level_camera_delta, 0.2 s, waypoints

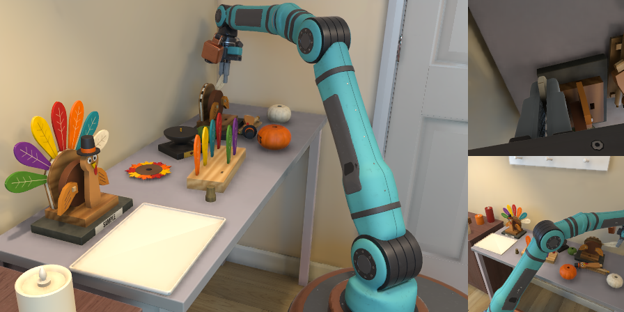R -30 415 1793, -7 98 -20, 94 0 -35, 4. Base. Camera 556, 1 37 93, 100 -2 0

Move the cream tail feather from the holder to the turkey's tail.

R498498499502497504496 B500500500
